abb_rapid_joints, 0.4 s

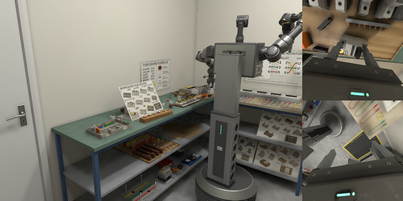R joints -30 147 61 115 -77 47 100, 420 -259 532, 0 0 -100, 90 -44 0, 110. L joints 78 49 -105 64 -64 3 14, 547 501 76, 0 0 -100, 100 -6 0, 66. Torso joints 900. Base. Camera -1884 -793 635, 71 66 -25, 68 -73 -1
T_ROB_R: MoveAbsJ [-29.9,146.6,60.9,115.1,-77.4,47.1,99.8], vmax, fine, tool0;
T_ROB_R: g_MoveTo 110.0;
T_ROB_L: MoveAbsJ [77.9,48.7,-105.4,64.1,-64.4,3.3,13.7], vmax, fine, tool0;
T_ROB_L: g_MoveTo 65.7;
Set_torso [900.1];
Set_base [0.0,0.0,0.0];

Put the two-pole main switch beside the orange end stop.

T_ROB_L: MoveAbsJ [77.9,48.8,-105.3,64.2,-64.3,3.2,13.7], vmax, fine, tool0;
T_ROB_L: g_MoveTo 28.6;
